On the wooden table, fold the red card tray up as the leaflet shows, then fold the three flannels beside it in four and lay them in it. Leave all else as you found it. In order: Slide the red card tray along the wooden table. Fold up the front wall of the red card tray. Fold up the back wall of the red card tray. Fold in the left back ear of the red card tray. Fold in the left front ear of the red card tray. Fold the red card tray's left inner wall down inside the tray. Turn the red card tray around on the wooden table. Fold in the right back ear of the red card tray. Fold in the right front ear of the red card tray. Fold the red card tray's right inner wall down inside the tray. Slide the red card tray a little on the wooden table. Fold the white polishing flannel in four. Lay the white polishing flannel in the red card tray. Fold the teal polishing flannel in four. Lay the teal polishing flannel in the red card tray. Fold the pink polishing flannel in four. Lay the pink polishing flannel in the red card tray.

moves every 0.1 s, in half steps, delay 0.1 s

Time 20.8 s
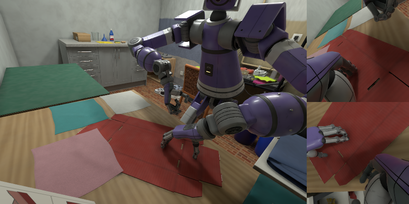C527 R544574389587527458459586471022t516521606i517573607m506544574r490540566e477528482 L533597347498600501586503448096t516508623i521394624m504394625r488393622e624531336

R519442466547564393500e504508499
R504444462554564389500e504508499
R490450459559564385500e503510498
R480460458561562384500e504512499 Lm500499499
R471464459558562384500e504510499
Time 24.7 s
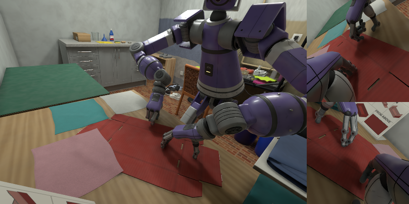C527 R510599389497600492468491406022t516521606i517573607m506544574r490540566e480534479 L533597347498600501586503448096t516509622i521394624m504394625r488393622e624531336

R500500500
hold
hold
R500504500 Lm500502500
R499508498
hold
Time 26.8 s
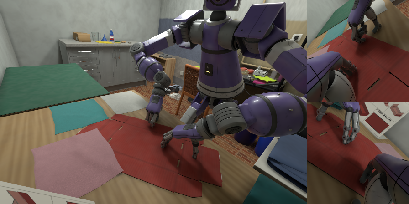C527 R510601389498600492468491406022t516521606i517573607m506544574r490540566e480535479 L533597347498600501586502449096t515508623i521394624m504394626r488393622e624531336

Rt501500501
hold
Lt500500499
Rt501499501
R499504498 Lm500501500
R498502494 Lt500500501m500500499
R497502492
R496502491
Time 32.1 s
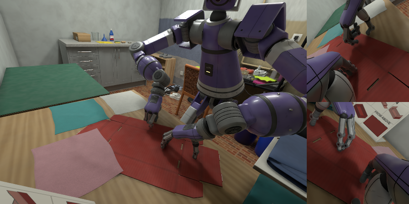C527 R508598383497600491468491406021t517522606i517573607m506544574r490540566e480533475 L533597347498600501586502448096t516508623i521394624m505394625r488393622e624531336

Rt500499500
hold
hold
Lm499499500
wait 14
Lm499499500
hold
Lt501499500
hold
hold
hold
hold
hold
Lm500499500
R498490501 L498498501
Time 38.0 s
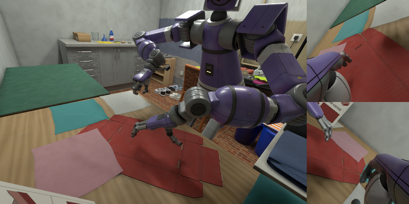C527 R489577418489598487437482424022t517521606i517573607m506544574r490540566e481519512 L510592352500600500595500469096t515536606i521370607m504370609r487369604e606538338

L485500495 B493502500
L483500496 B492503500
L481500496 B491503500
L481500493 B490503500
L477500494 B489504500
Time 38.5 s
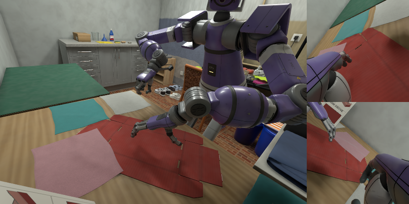C527 R493577420489598487437482424022t517521606i517573607m506544574r490540566e485519514 L510592352500600500595500469096t515536606i521370607m504370609r487369604e606539339

L477500494 B488504500
L474500493 B487505500
L473500491 B486505500
L471500492 B486505500
L470500491 B485505500
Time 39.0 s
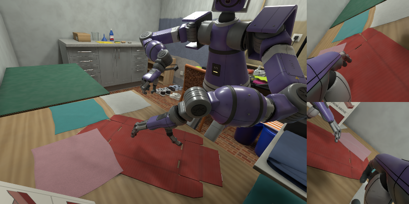C527 R501577422489598487437482424022t517521606i517573607m506544574r490540566e492519516 L510592351500600500595500469096t515536606i521370607m504370609r487369604e606540343

L468498492 B485505500
L468500492 B485505500
L467500490 B485505500
L467500490 B484505500
L467500490 B484506500
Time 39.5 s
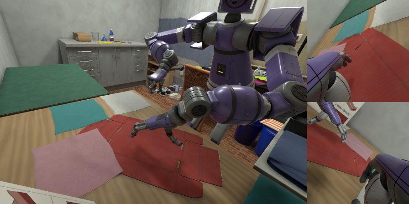C527 R509577424489598487437482424022t517521606i517573607m506544574r490540566e500519518 L510592352500600501595500469096t515536606i521370607m504370609r487369604e605540347

L470500491 B484506500
L470500491 B485505500
L468500492 B485505500
L468500492 B485505500
L472498490 B485505500
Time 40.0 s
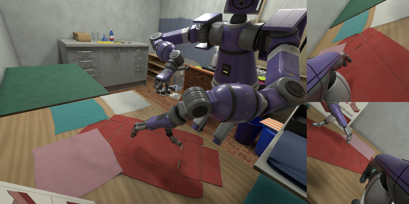C527 R518577427489598487437482424022t517521606i517573607m506544574r490540566e509519521 L510592352500600500595500469096t515536606i521370607m504370609r487369604e605539353

L473500491 B486505499
L474500493 B487504499
L474500493 B488504500
L474500493 B489504501
L478498493 B489504500
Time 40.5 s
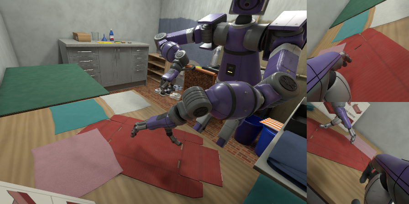C527 R525577429489598487437482424022t517521606i517573607m506544574r490540566e517519523 L510592352500600500595500469096t515536606i521370607m504370609r487369604e603536359

L481500493 B490504500
L482500495 B491503500
L483502496 B492502500
L484500498 B493502500
L488498496 B495502500
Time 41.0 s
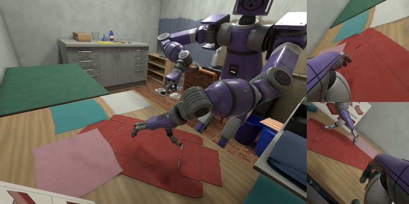C527 R530577431489598487437482424022t517521606i517573607m506544574r490540566e522519525 L510592352500600500595500469096t515536606i521370607m504370609r487369604e601534364

L492500498 B496502500
L493502497 B497501500
hold
hold
hold
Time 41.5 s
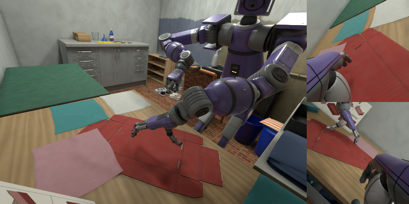C527 R532577431489598487437482424022t517521606i517573607m506544574r490540566e524519525 L510592352500600500595500469096t515536606i521370607m504370609r487369604e600532367

hold
hold
L500500500
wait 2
L500510500
L503522501
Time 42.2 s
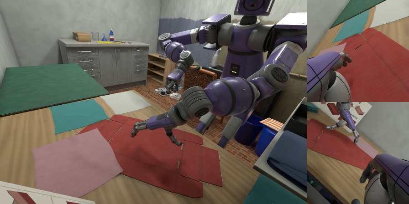C527 R532577431489598487437482424022t517521606i517573607m506544574r490540566e524519525 L510592352500600500595500469096t515536606i521370607m504370609r487369604e600532367

L503526501501500502500
L502526499
L500524500499500503500
L501524502
L500518500
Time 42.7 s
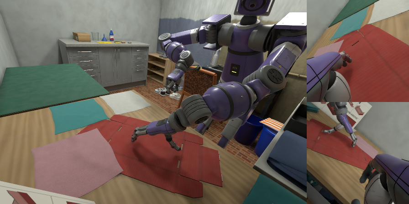C527 R532577431489598487437482424022t517521606i517573607m506544574r490540566e524519525 L510598352499600500595501469096t515536606i521370607m504370609r487369604e599534369

L500510500
L498506501
L500508500
hold
Lt500500501
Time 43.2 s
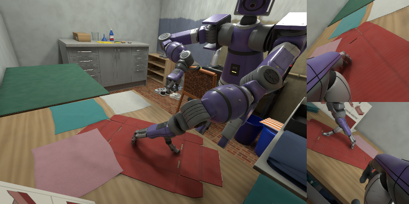C527 R532577431489598487437482424022t517521606i517573607m506544574r490540566e524519525 L510601352498600500595502469096t515537605i521370607m504370608r487369604e597534371

hold
Lm501500500
L502504499t500499501
L506504498
L513504498500502500500
L519504497
L521504499
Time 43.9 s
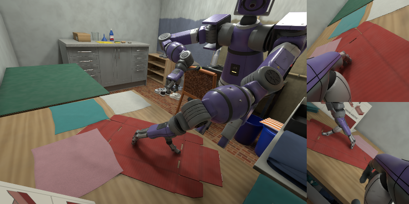C527 R532577431489598487437482424022t517521606i517573607m506544574r490540566e524519525 L511601352498600500595501468096t515536606i521370607m505369608r487369604e599535370

L521504499503502501500m499500500
L519504497
L519504497500502500500
L518504498500504500500t501499501
L512504500
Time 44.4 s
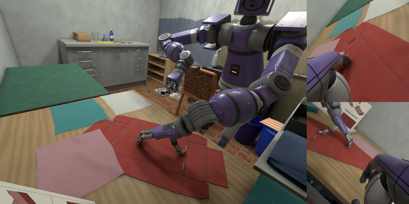C527 R532577431489598487437482424022t517521606i517573607m506544574r490540566e524519525 L516601351499600500594501467096t515536606i521370607m504369608r487369604e606538366

hold
hold
hold
L514504500m501501500
L526504500501502502500
L529504498t501500500
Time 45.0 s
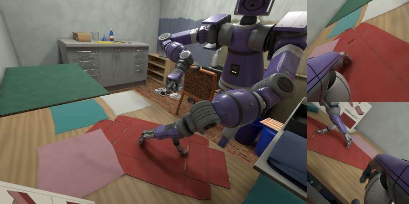C527 R532577431489598487437482424022t517521606i517573607m506544574r490540566e524519525 L518601351499600500594501466096t515536606i521370607m504369608r487369604e608539365

L529504498500502500500
L531504499500504500500
L530504502
L529504505503506501500
L530504509502508499500
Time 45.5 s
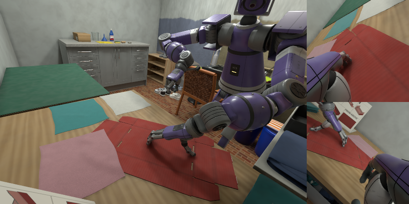C527 R532577431489598487437482424022t517521606i517573607m506544574r490540566e524519525 L526601351498600500593501463096t515536606i521370607m504370608r487369604e617542361

L529504512500508500500
L528504513501508502500
L530504514501508502500m500500501
L530504514502508499500e528500489
L530504514502508499500
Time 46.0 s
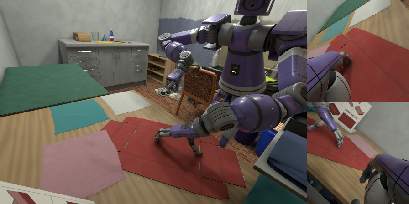C527 R532577431489598487437482424022t517521606i517573607m506544574r490540566e524519525 L533601354498600500590502456096t515537606i521370607m504370608r487369604e625544359

L527504511500508500500
L517504508
Lm500501500
hold
L503504501
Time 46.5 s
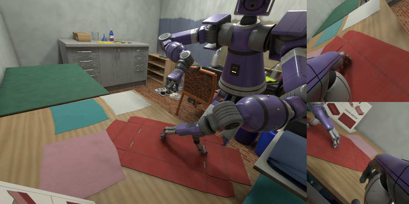C527 R532577431489598487437482424022t517521606i517573607m506544574r490540566e524519525 L538601356498600500587501452096t515536606i521370607m504369608r487369604e630544357

L504504502
L512504507
L517504511
L519504514
L521504515502502499500t502499501
L521504515
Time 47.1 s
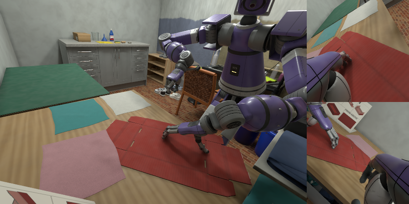C527 R532577431489598487437482424022t517521606i517573607m506544574r490540566e524519525 L540601358498600500587501451096t514536606i521370607m504369608r487369604e633544356

L520504513
L520504513
L521504515
L521504515
L519502514501502502500
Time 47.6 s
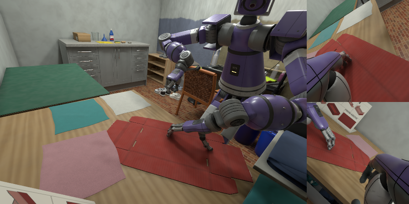C527 R532577431489598487437482424022t517521606i517573607m506544574r490540566e524519525 L546601362499600500587501451096t515536606i521370607m504369608r487369604e638545355

L514500510503502505500
L510498505504498507500
L505500497503488505500
L500502488501476502500t502499501
L499502484503472501500
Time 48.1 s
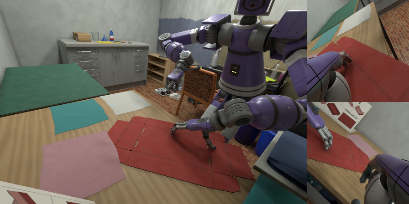C527 R532577431489598487437482424022t517521606i517573607m506544574r490540566e524519525 L548601364495600502588505453096t515536606i521370607m504370608r487369604e643545355

L499502484501472502500
L497504485500472500500
L497504488500474500500
L499506491499482498500
L501508497499494496500t502499500
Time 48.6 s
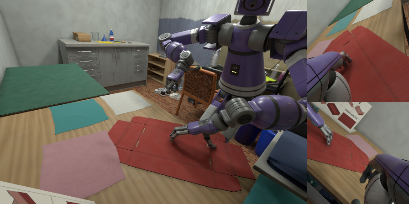C527 R532577431489598487437482424022t517521606i517573607m506544574r490540566e524519525 L548601359496600501597504477096t515536606i521370607m504370608r487369604e646546355

L500506500499498496500
hold
hold
R512508475497500502500t500497500i500503500 Lt502500501
R523518451493498504500t499495500i499505500
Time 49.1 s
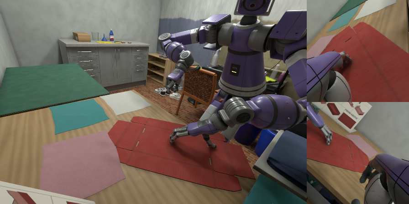C527 R532577431489598487437482424022t517521606i517573607m506544574r490540566e524519525 L548601359498600500598502479096t516536606i521370607m504370608r487369604e645546355

R527522442494498506500 Lt501500501
R527520442494498506500 Lm500500501
R528520444492498505500e501534440
R528522444492498505500e504534440
R525520443493498507500e509534441 Lm499500500
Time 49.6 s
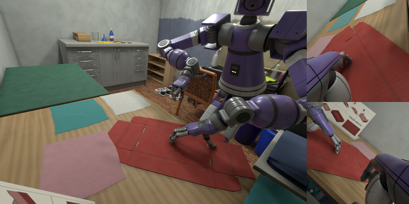C527 R539583416484597480439475425029t516516607i516578607m506544574r490540566e523530509 L548601359499600500598501479096t516537606i521370607m504369608r487369604e645546355

R527520442492498505500e512536442
R528520444492498505500e516534444 Lt500499501
R528520444493498507500e518532447
R528520444493496507500e521528448
R526522448493498504500e522526453 Lt500499500
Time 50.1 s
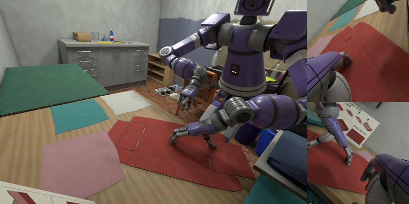C527 R546588400479594473443466426029t516516607i516578607m506544574r490540566e527539493 L548601359499600500598501480096t516536606i521370607m504369608r487369604e645546355

R527524461495498503500 Lm500501500
R527526475495500503500
R525526484495500503500 Lt499499501
R526528485495500503500 Lm501501501
R527526483
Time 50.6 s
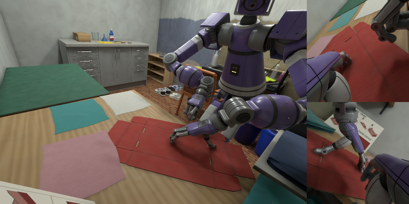C527 R554595390476592468445460427029t516516607i516578607m506544574r490540566e533547483 L548601359499600500598501480096t516536606i521370607m504369607r487369604e645546356

R527528483497500502500e521518477
R527528483495500503500
R523524485
R514514493498500501500
R505506497
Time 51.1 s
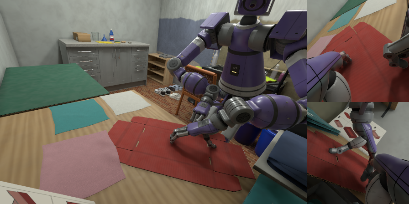C527 R561602385474590465446457428029t516516607i516578607m506544574r490540566e540552478 L548601359499600500598501480096t515536606i521370607m504369608r487369604e645546355

Lm500502501
hold
R499500498
R496500486
R493498474
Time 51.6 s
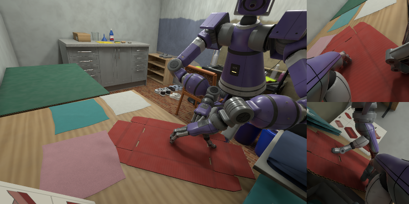C527 R561603384474590465446456428029t516516607i516578607m506544574r490540566e541553477 L548601359498600500598501480096t515536606i521370607m504369608r487369604e645546355

R491498468
R492498469
R494490480
R498482489e493488490
R499482496
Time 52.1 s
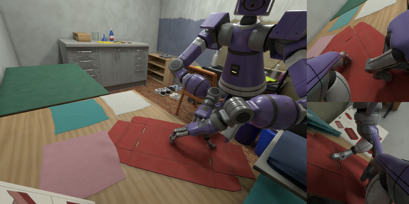C527 R559601377474590465446456428030t516516607i516578607m506544574r490540566e541551472 L548601359498600500598501480096t515536606i521370607m504370608r487369604e645546356

R498486497 Lm501502502
R498486497
R498486497
R498486497
R498486497
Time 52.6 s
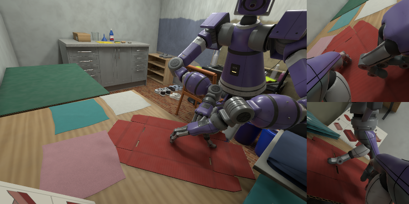C527 R559598377473590465446456428031t516515607i516578607m506544574r490540566e541550472 L548601359498600500598502480096t515537606i521370607m504369608r487369604e645546355

R498490497t501502499
hold
hold
R494494499503504498500t500502499 L502514503m501502501
R491492497507508496500 L502516503
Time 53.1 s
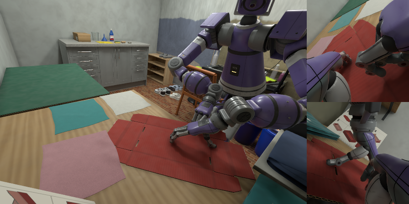C527 R559596377473590465446456428030t517515607i516578607m506544574r490540566e540550471 L547601359498600500598502480096t514537606i521370607m504369608r487369604e645546355

R492490495507508493500 Lt501499502m501502501
R490488495507510493500t499503498
R487488494509510492500 L504514502t502499502
R486488493511510491500t498503498 L504514502502502499500
R486488493511510491500e495484482
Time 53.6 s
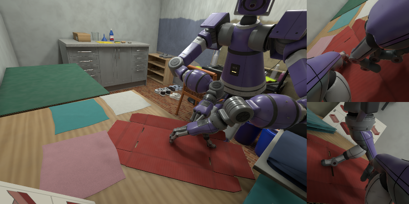C527 R557595376477594474437465430030t517515608i516578607m506544574r490540566e541549469 L547601359498600500598501480096t514537606i521370607m503369607r487369604e645546355

R486488493511508491500t498503497 Lt503499501m502503502
R490490495507506493500
R493494497
Lt504499500
Lm503504503
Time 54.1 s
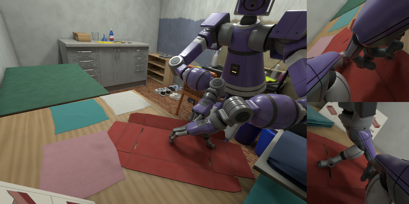C527 R555594376481596480432472432029t517517607i516578607m506544574r490540566e540547466 L547601359499600500598501479096t514536606i521370607m503369607r487369604e644546355

R494496499t498502498
R489502505502496499500
R485506510503492498500 Lt504500500m503505503
R483510514505492497500 L507514503t504501500
R484510513504492495500t498501498
R483510511504490495500
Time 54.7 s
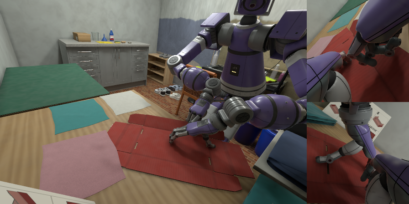C527 R553596378483597481435474428028t516518606i516578607m506544574r490540566e538547469 L547601359498600500598502479096t516536606i521370607m505369608r487369604e644546356

R483508511505490497500 Lt502501499m501505503
R483508511505490497500t499499499 Lt501501499
R487508509505492497500 Lm500505503
R492504505t499498499 Lt500501500
R497502502501498497500 Lt500501500
